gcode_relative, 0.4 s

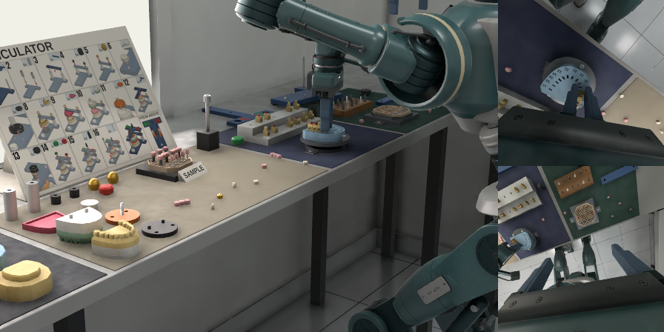R 325 -136 291, 0 0 -100, 0 -100 0, 110. L 318 164 62, 0 0 -100, -46 89 0, 13. Base. Camera -822 1534 553, 67 -67 -31, -70 -71 0

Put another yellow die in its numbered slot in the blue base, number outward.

T2 G91 G1 X0.0 Y-0.2 Z-4.4 A0.0 B0.0 C0.0 S28.5
